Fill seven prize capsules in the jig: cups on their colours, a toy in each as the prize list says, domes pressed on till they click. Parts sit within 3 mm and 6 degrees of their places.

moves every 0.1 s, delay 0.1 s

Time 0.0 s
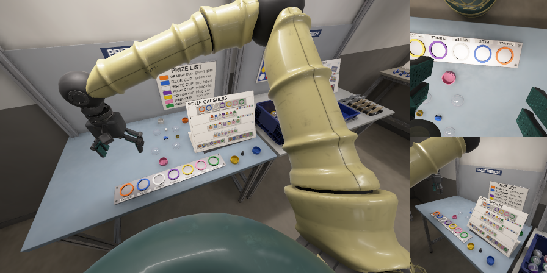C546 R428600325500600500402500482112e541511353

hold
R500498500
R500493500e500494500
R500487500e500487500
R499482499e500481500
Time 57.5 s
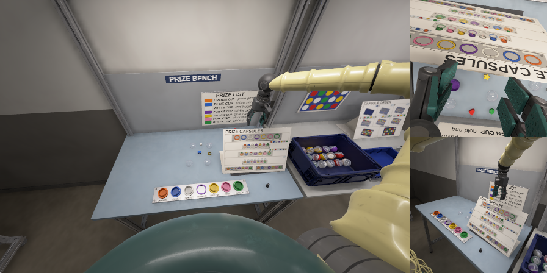C546 R576633413500600499400500506065e647537327

R516545541
R516551535
R515554531
R515556527
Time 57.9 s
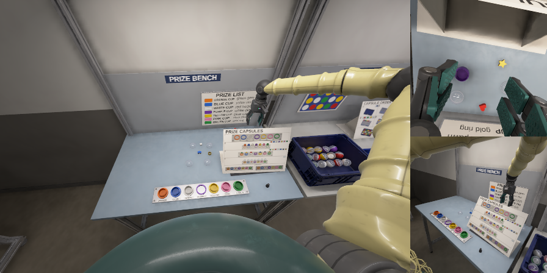C546 R582650429500600498400500506065e641544336

R515557524
R515555522
R513551518
R510539512
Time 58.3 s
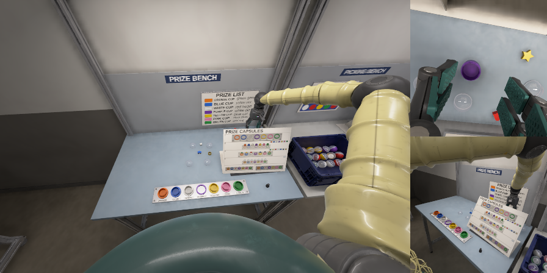C546 R589677441500600498400500506065e632561347

R505526505502500499500
R502512501
hold
R499500499
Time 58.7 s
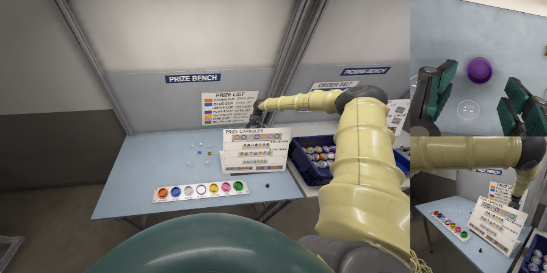C546 R591687444500600500400500506065e630565349

hold
hold
hold
hold
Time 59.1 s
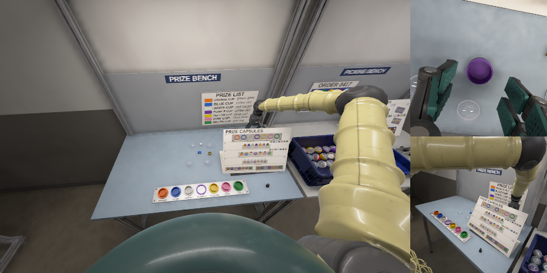C546 R591687444500600500400500506065e630565349

R499498499
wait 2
R499500500
hold
R499505499
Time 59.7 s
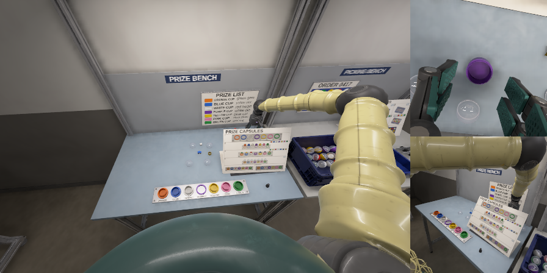C546 R591687444500600500400500506065e631565349

R499514499
R499523499
R499526499
R499525499
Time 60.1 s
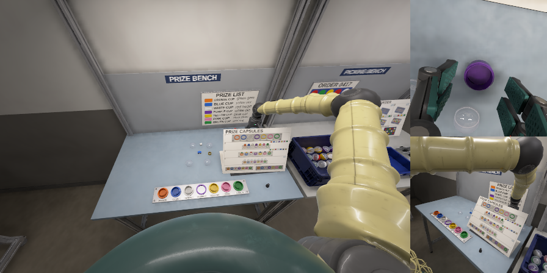C546 R591696443500600500400500506065e629570351

R499520499
R499514499
R500506499
hold
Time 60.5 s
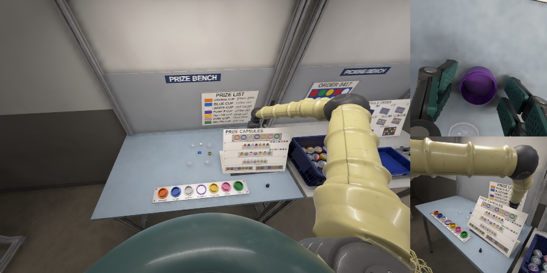C546 R591702443500600500400500506065e627574352

hold
hold
R499499500500500500477
hold
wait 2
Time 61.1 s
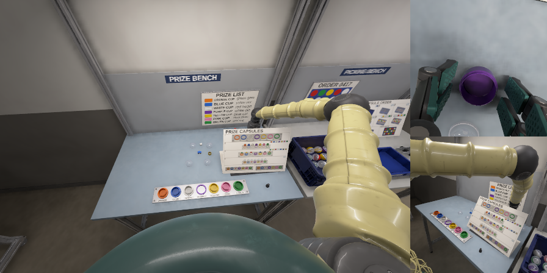C546 R591702443500600500400500506065e627574352

hold
hold
hold
hold
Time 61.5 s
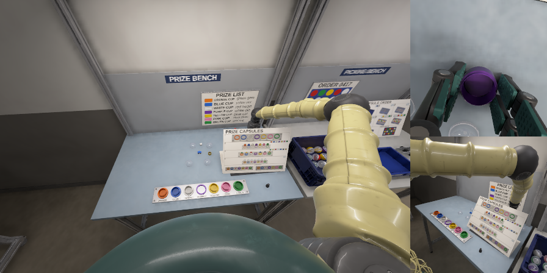C546 R591702443500600500400500506045e627574352

R500494499500500500495
R500484499
R492472501e501482498
R479462504e496477500
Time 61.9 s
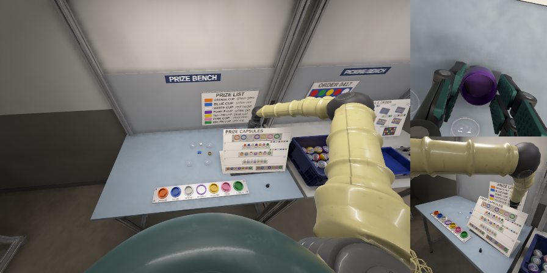C546 R591698443500600500400500506045e628572351

R463461507e487478506
R449470507e477484513
R440480506e469487517
R437488504e467491517
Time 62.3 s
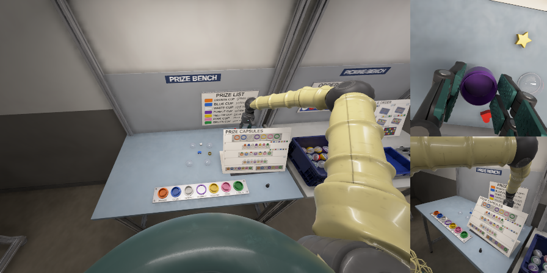C546 R570683446500600500400500506044e619562356

R437492500e467493516
R437494495e467494515
R437496489e468493513
R438498483e470490510
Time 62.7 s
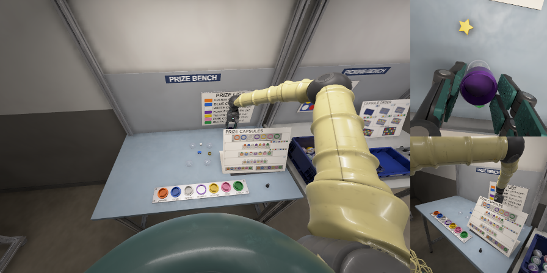C546 R546680444500600500400500506044e608560361

R441499476
R445500469
R450501461
R455502455
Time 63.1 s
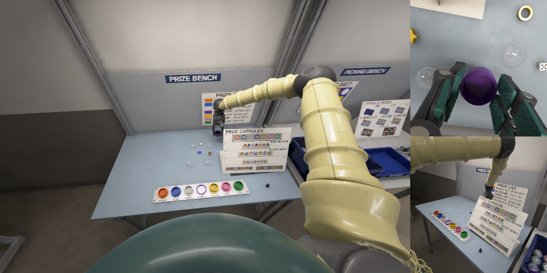C546 R521680432501600500400501506044e596556365

R461502450
R466502446e485482500
R472502443
R476501441
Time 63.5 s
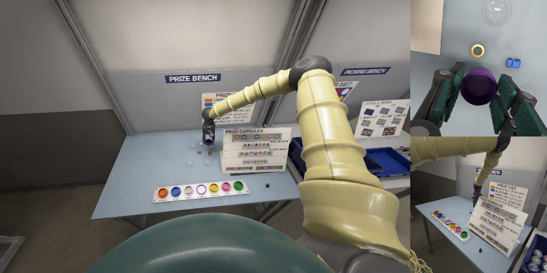C546 R503681407500600501400500506044e586547365

R481502439
R485502438
R488503437
R490502437
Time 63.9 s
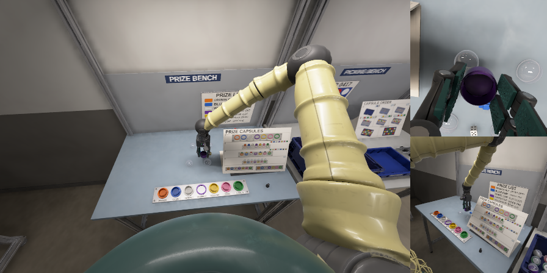C546 R497683379500600501400500506044e581540364

R493502436e482486499
R496502436e482488499
R498503438e484494501
R499504442e484501502
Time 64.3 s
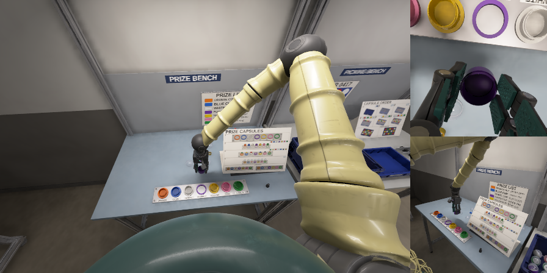C546 R495684352500600501400500506044e573535364

R500506452e488505504
R500507466
R500505481
hold
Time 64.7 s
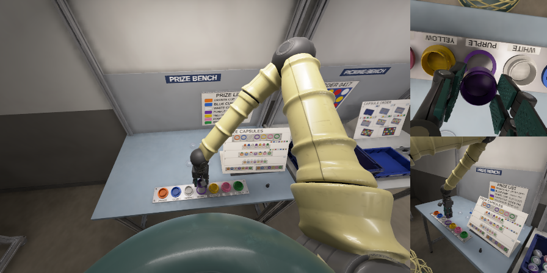C546 R496687336500600500400500506044e568538366

hold
R500500500
hold
R500505500
R499515500
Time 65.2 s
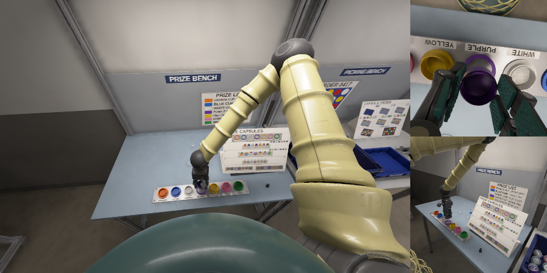C546 R496687336500600500400500506044e568539366

R499522499
R500523499
R500520500
R500518500
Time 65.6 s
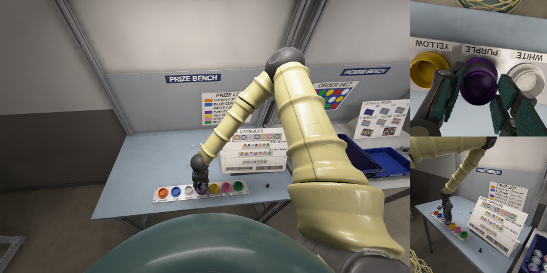C546 R496696335500600500400500506044e565547368

R500513499500500500513
hold
hold
hold
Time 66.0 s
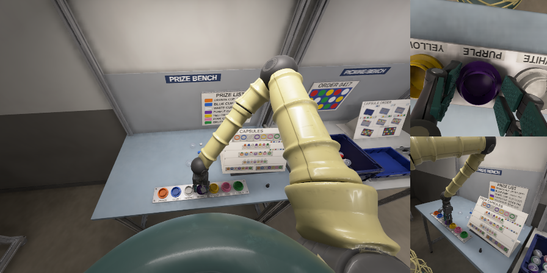C546 R495701335500600500400500506058e564550369

hold
hold
R500491500
R500480502500500500485
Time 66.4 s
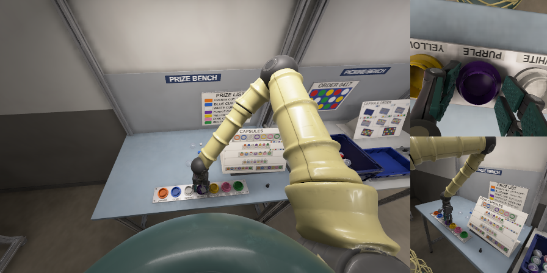C546 R496700335500600500400500506058e564550369

R502469511e513471491
R505464523e519466487
R509471539e524471487
R511481552e526482490
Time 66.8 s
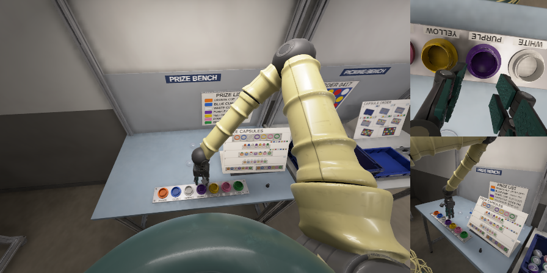C546 R497686343500600500400500506043e570538366

R511490559500501500500e524494494
R510496560e521502497
R510500560
R509502560
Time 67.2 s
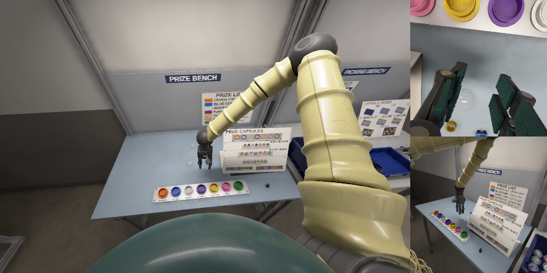C546 R502682372500600499400500507043e582536363

R510503560
R511504559
R512504556
R512505549
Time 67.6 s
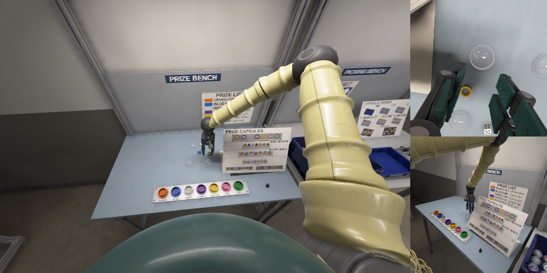C546 R506684397500600499400500507043e588544364

R510506535
R506507521
R502504510
hold
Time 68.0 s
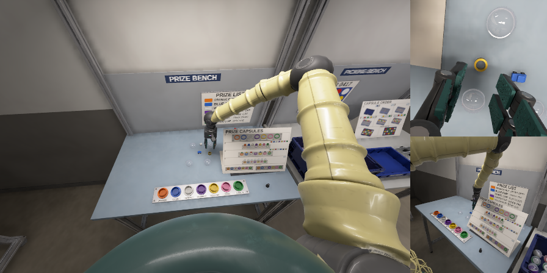C546 R509686408500600499400500507043e589549365

R499500500
hold
hold
hold
R499510499
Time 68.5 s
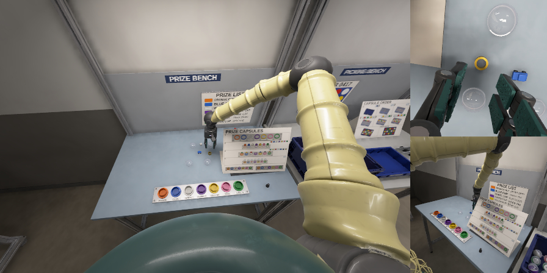C546 R509687409500600500400500507043e589549365

R499521499
R499527500
R500527500e489515506
R500524499
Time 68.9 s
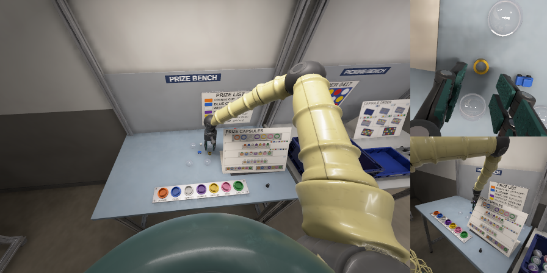C546 R509696408500600500400500507043e585556367

R500519499
R500511499
hold
R500500500
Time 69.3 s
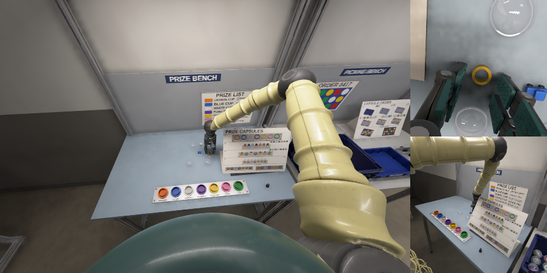C546 R509703408500600500400500507043e584559368

hold
R500500500500499500480
hold
R500500500500500500500
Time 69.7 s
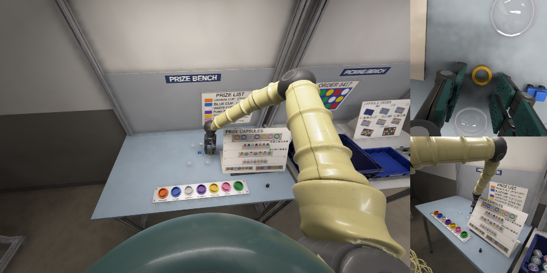C546 R509703408500600500400500506036e584559369

hold
R499498499500500500497
R499490499
R500480498
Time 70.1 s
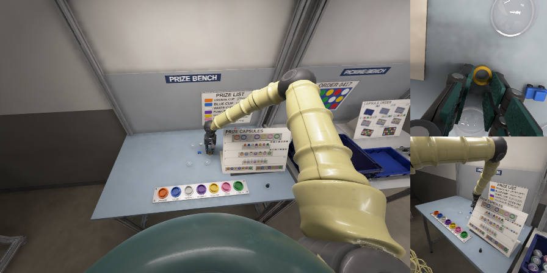C546 R509702408500600500400500506024e584559368

R499468490
R498460478
R498465462
R499474449
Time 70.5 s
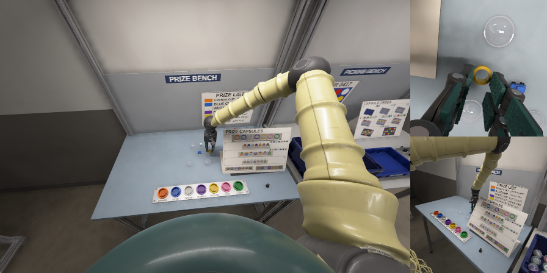C546 R509687399500600501400500506024e589546364

R503482442e505469489
R508486441
R519490444
R530494448
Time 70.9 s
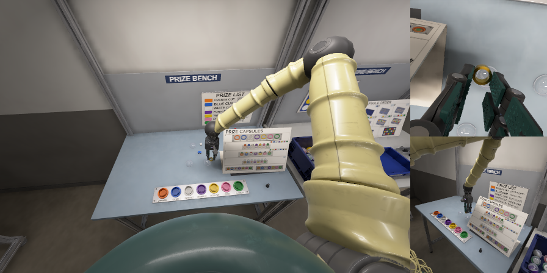C546 R514680375500600501400500506024e594534359

R541499456
R549504463
R552508468
R551512470
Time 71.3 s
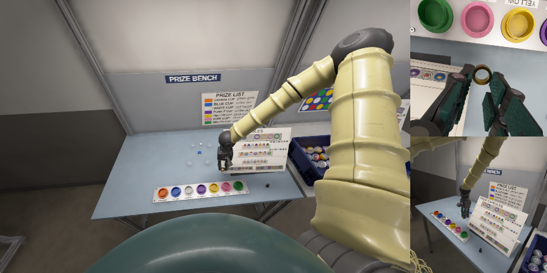C546 R534682358500600501400499506024e610531351

R546515471
R540516472e536513484
R528514479
R517512486
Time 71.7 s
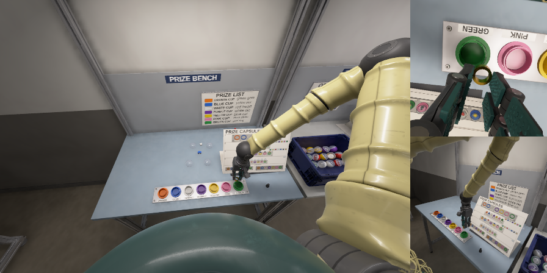C546 R551688348499600500400499506024e625536345

R507507494
R501502498
hold
hold
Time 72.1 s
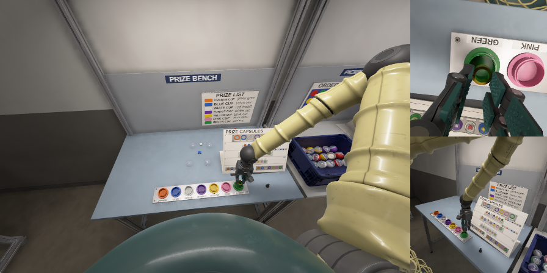C546 R553690346500600500400500506024e627537344

R500506500
R500513500
R499516500
R499514500
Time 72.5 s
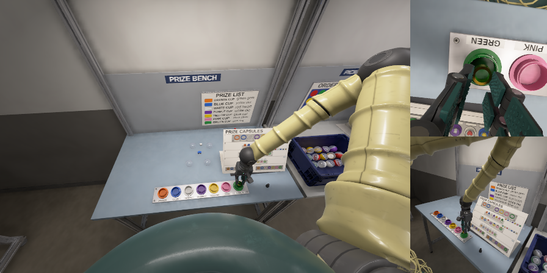C546 R553694346500600500400500506024e626539346

R500508500
R500503499
hold
R499500500500500500513
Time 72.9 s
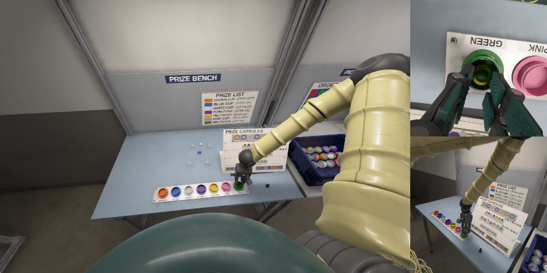C546 R553697346500600500400500506024e625543348

hold
hold
hold
hold
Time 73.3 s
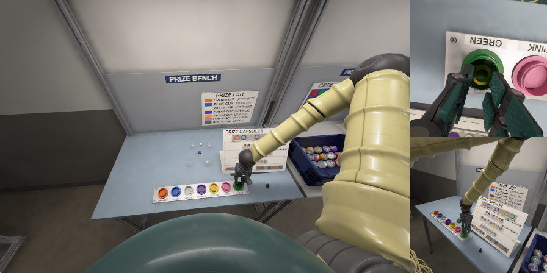C546 R553697346500600500400500506024e625543348

hold
hold
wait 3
R500491499
R502481500500500500494e508485489
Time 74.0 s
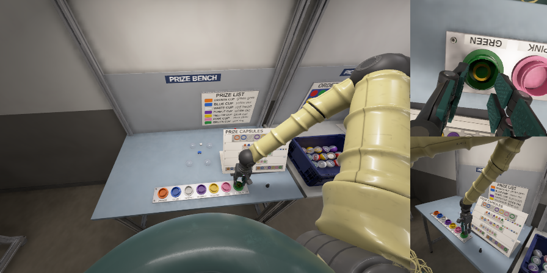C546 R553697346500600500400500506037e625542347

R512473500
R525471500
R540481500
R552493501e537488461
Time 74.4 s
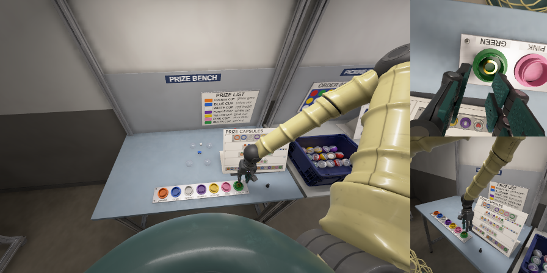C546 R559686346500600500400500506031e632533339

R558498502e537492459
R558499502e531490461
R553501500
R547503500
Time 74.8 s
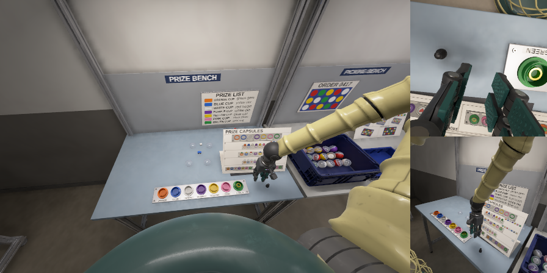C546 R585684347499600500400499506031e649527318

R534505501
R522506501e507502492
R511504501e505503496
Re501501499
